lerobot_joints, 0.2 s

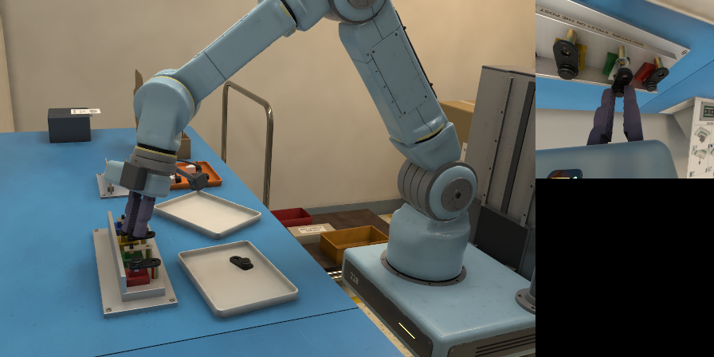R joints 1 29 -1 100 10 42 -64, 620 17 82, 28 19 -94, -57 82 0, 13. Torso joints 488. Camera 701 733 419, -35 -87 -34, -93 35 5
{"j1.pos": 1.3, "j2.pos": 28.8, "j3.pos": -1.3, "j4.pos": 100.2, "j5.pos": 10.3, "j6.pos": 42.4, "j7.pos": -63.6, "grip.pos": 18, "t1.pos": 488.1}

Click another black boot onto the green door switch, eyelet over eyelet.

{"j1.pos": 2.2, "j2.pos": 29.6, "j3.pos": -0.8, "j4.pos": 99.6, "j5.pos": 11.8, "j6.pos": 43.0, "j7.pos": -68.4, "grip.pos": 12, "t1.pos": 488.7}
